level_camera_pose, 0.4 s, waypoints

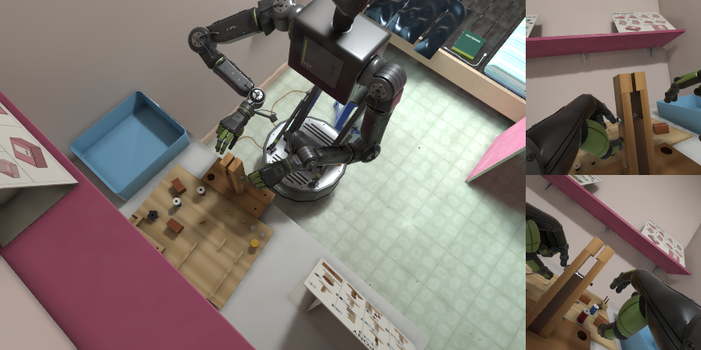R -129 1102 532, -44 65 -63, -37 -76 -53, 66, tips 15 6 125, 24 87 126, 6 88 126, -10 40 66, -21 39 60. L -44 1112 419, -80 59 -5, 44 65 62, 15, tips 15 -25 124, 15 -68 125, 7 -43 74, -10 -40 66, -21 -39 59. Base. Camera 1261, 1 93 36, 100 -1 0
R468776383456565437463424447066t500500500i500500500m500500500r500500500l500500500 L489778355420559495544565562015t500500500i500500500m500500500r500500500l500500500 B500500500

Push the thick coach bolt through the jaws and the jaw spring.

Rm500501500 L489777355427568505550549571015r500500499l500500499 B500500501
